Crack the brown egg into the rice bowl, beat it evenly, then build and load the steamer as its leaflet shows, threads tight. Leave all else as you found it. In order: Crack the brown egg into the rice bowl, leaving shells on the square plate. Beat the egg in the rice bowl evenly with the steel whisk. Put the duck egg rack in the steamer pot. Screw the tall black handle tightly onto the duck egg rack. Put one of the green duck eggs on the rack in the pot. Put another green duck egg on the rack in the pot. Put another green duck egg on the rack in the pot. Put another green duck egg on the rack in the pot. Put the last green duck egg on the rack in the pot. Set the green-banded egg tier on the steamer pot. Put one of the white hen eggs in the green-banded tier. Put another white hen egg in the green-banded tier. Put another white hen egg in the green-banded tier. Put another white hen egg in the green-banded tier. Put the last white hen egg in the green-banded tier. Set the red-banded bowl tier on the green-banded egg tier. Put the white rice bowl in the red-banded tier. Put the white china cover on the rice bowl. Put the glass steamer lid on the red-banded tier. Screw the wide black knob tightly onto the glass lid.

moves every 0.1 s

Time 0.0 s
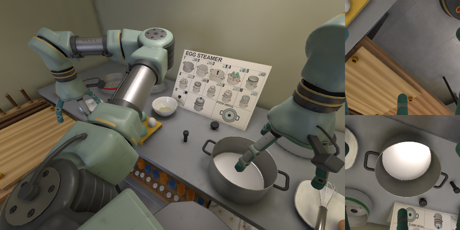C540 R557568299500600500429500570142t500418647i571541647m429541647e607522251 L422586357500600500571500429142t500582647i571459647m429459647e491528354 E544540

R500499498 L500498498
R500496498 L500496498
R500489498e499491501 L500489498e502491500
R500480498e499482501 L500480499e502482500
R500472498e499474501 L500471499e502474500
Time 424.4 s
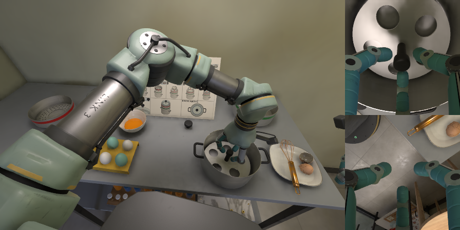C544 R605583288500600500598500518036t500474646i522513647m478513647e642527228 L554616325500600499521500402033t500524647i521488646m478488647e489531327 E514544

L499498500501432500500
L499499500501432500500
L499499500500432500500
L499499500500432500500
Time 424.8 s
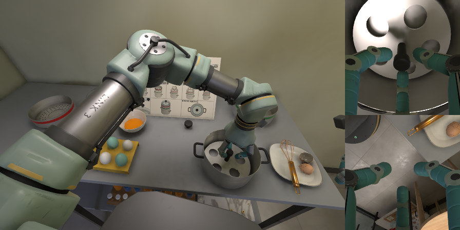C544 R605583288500600500598500518036t500474646i522513647m478513647e642527228 L554616325500600500586500448033t500524647i521488646m478488647e488531328 E514544

L498498500500432500500
L498499500501432500500
L498499500501432500500
L498499500500432500500
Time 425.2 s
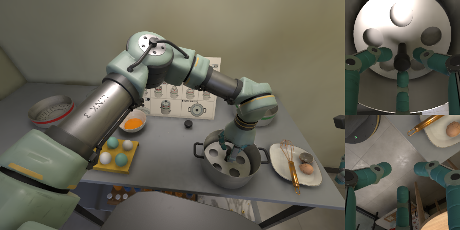C544 R605583288500600500598500518036t500474646i522513647m478513647e642527228 L554616326500600500598500517033t500524647i521488646m478488647e488532328 E514544

L498498499500432500500
L498498499500431500500
L498499499500432500500
L498499499500432500500
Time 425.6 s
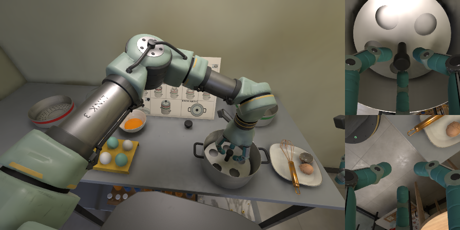C544 R605583288500600500598500518036t500474646i522513647m478513647e642527228 L554616326500600500545500589033t500524647i521488646m478488647e487533329 E514544

L497499499500432500500
L498498499500432500500
L498499499500432501500
L498499498500432501500
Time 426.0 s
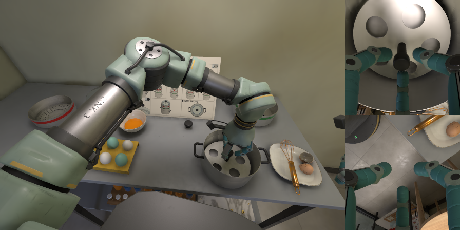C544 R605583288500600500598500518036t500474646i522513647m478513647e642527228 L554616326500600500466500594033t500524647i521488646m478488647e486535329 E514544

L498499498500435500500
L498499498501454500500
hold
L499499499500494500500
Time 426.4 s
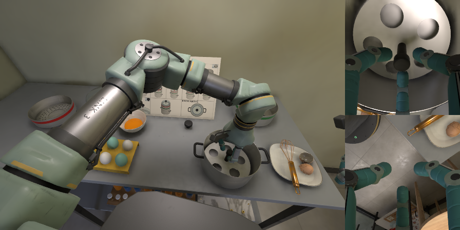C544 R605583288500600500598500518036t500474646i522513647m478513647e642527228 L554616325500600500424500565033t500524647i521488646m478488647e486536330 E514544

hold
L499498499
Lt500496500i497502500m504502500
Lt500495500i496502500m505502500
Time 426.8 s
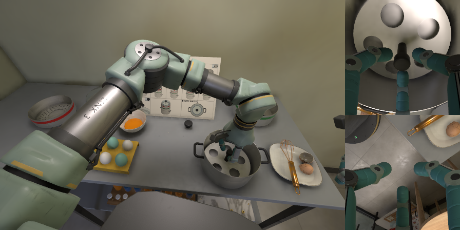C544 R605583288500600500598500518036t500474646i522513647m478513647e642527228 L554616325500600500424500565030t500523647i520488647m480489647e486536330 E514544

Lt500495500i496502500m505502500
Lt500495500i496503500m505503500
Lt500495500i496503500m505503500
Lt500495500i496503500m500501500
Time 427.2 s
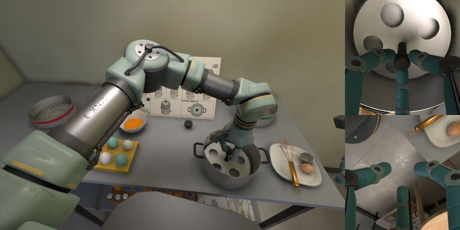C544 R605583288500600500598500518036t500474646i522513647m478513647e642527228 L554616325500600500425500566020t500517647i516491647m484491648e486536330 E514544

L498500499t500496498i495503498m506504497
L498503499t500488494i485509491m517510490
L499505499t500484491i480511487m522513486
L499505499i480512487m522513486
L499505499t500483490i478513485m524514484
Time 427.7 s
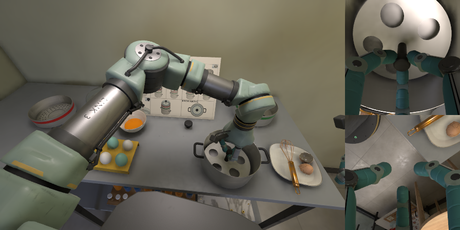C544 R605583288500600500598500518036t500474646i522513647m478513647e643527229 L554616325500600500424500566017t500516646i515492646m485492646e486537330 E514544

L499505499t500481489i475514483m526515482
L499506499t500480488i474514482m527515481
Lt500480489m527515482
L498506499500503500500
L498505499500518500500
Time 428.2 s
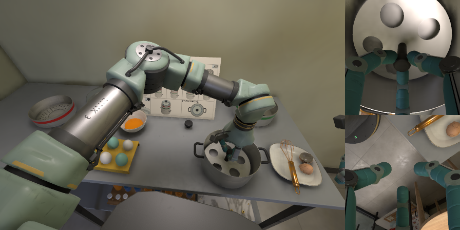C544 R605583288500600500598500518036t500474646i522513647m478513647e643527229 L554617326500600500426500567016t500515645i514492645m485492646e486537330 E514544

L499506500500535500500
L499506500500548501500
L499506500500553501500
L499505500500554500500
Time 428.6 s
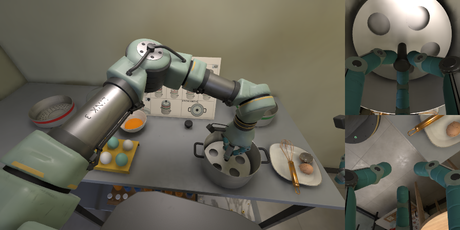C544 R605583288500600500598500518036t500474646i522513647m478513647e643527229 L554617326500600500471500596016t500515645i514492645m485492646e487536330 E514544

L499505500500555500500
L499506500500554500500
L499506500500554500500
L499505500500554500500
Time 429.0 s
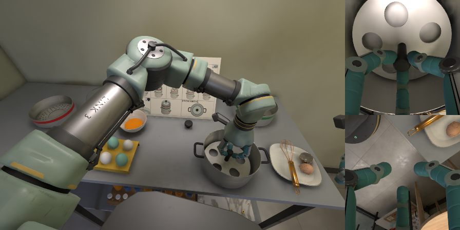C544 R605583288500600500598500518036t500474646i522513647m478513647e643527229 L554617326500600500527500596016t500515645i514492645m485492646e487534329 E514544

L499505500500555500500
L499505500500555500500
L499506500500554500500
L500506500500554500500
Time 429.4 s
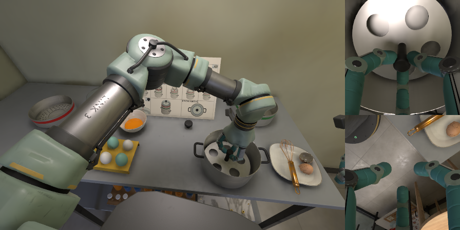C544 R605583288500600500598500518036t500474646i522513647m478513647e643527229 L554617326500600500584500554016t500515645i514491645m485492646e488533329 E514544

L500505499500554500500
L500505499500554500500
L499506499500554500500m527514482
L499506499500554500500
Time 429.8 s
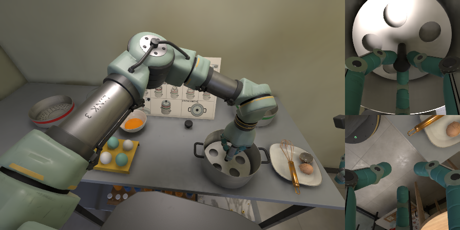C544 R605583288500600500598500518036t500474646i522513647m478513647e643527229 L555617326500600500600500493016t500515645i514491645m485492646e489532328 E514544

L499505499500555500500
L499505499500550500500
L499505499500543500500
L499506499500536500500
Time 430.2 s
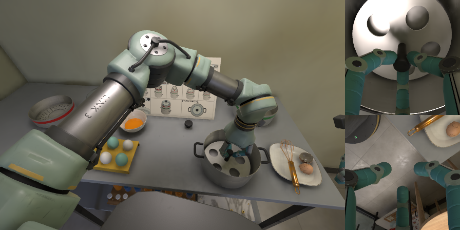C544 R605583288500600500598500518036t500474646i522513647m478513647e643527229 L555617326500600500580500440016t500515645i514491645m485492646e489532328 E514544

L499506499500533500500
L499505499500533500500
L499505499500533500500
L499505499499533500500
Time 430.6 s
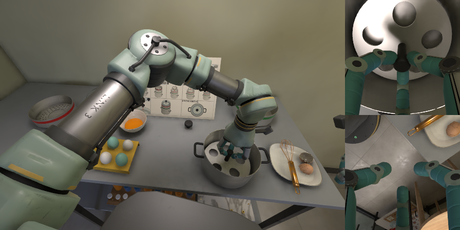C544 R605583288500600500598500518036t500474646i522513647m478513647e643527229 L555617325500600500551500414016t500515645i514491645m485492646e489531328 E514544

L499506499499532500500i476515483m528513482
L499505499500532500500
L499505499500532500500i477517483m530511482
L499505499500533500500
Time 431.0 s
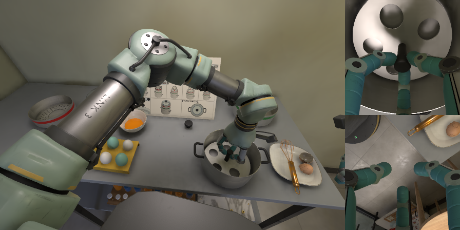C544 R605583288500600500598500518036t500474646i522513647m478513647e643527229 L555617325500600500515500401017t500515645i512490645m483494646e489531327 E514544

L498506499500533500500
L498506499500528499500i479519484m531508482
L498505499500521500500
L498505499499515500500t499480489i481520484m533507482
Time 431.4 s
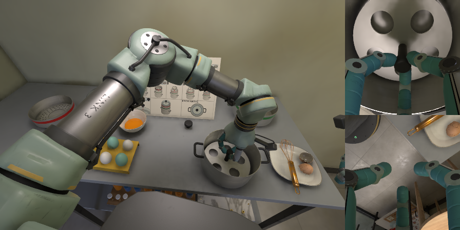C544 R605583288500600500598500518036t500474646i522513647m478513647e643527229 L555617325500600500485500401017t500515645i511489645m482495646e489531328 E514544

L498506499500513500500
L499499500500496499500t499481489i482521484m534505481
hold
Lt499481489i483522484m535503481
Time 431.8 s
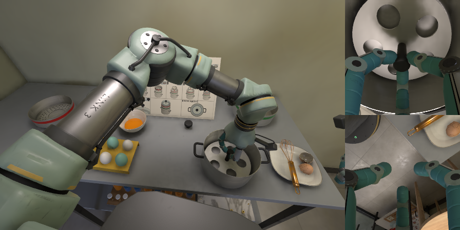C544 R605583288500600500598500518036t500474646i522513647m478513647e642527229 L555617325500600500487500401017t500515645i516492645m486490646e489530327 E514544

L498500499500499500500t499481489i477519482m531509481
Lt499481490i474516483m527511483
Lt499485492i476510487m519512488
Lt500494497i489503496m505506496
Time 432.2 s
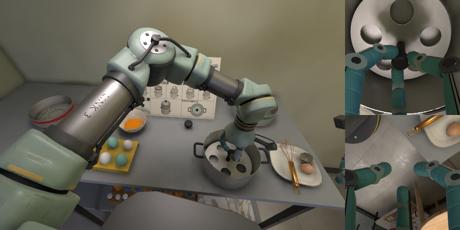C544 R605583288500600500598500518036t500474646i522513647m478513647e642527228 L554617325500600500487500401017t500515645i520497646m492487645e489530327 E514544

Lt500501500i499498500m497501500
Lt500502500i500497500m496500500
Lt500503500i501497500m496500500
Lt500504500i501497500m495499500
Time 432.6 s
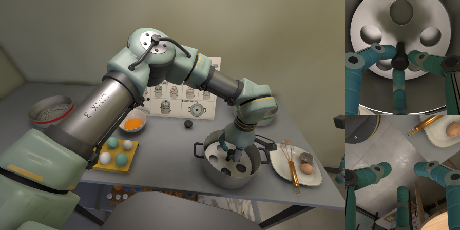C544 R605583288500600500598500518036t500474646i522513647m478513647e642527228 L554617325500600500486500401023t500518645i522494646m488486645e489530327 E514544

Lt500510501i505493500m488497501
Lt500509501i506491500m489498501
Lt500507501i503493500m492500501
Li500497501m496501501
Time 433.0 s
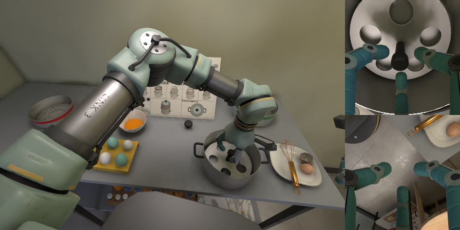C544 R605583288500600500598500518036t500474646i522513647m478513647e642527228 L554617325500600500487500401040t500527646i526486646m477485646e489530327 E514544

L499498499t500502500
L499493499
L499486499t500501500
L499474499
L498466499
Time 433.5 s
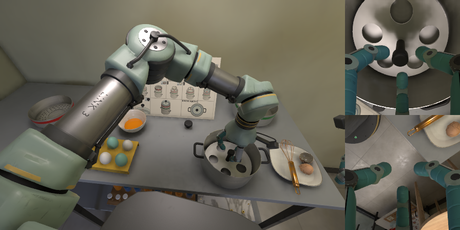C544 R605583288500600500598500518036t500474646i522513647m478513647e642527228 L554614325500600500487500401041t500528646i525486647m476485647e488528327 E514544

L499471499
L498484499
hold
hold
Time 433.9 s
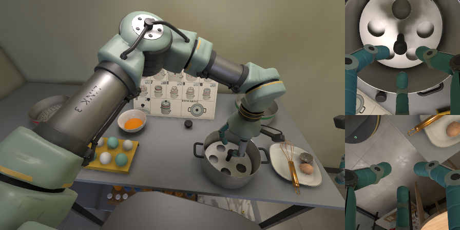C544 R605583288500600500598500518036t500474646i522513647m478513647e642527228 L554606325500600500487500401041t500529646i525486647m476485647e487523326 E514544

hold
L491485499500499501500t500503501i503498500m497499500
L481474499499497502500t500507501i506496500m494497500
L462475500498494504500t500507500m494497500
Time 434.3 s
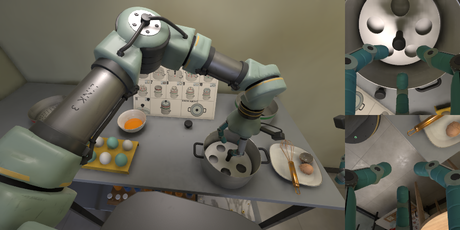C544 R605583288500600500598500518036t500474646i522513647m478513647e642527228 L552603325499600500488500401046t500531647i527485647m473485647e485521326 E514544

L446489500497491506500
L434501500497489508500
L430505501497488509500
L430505500497488509500
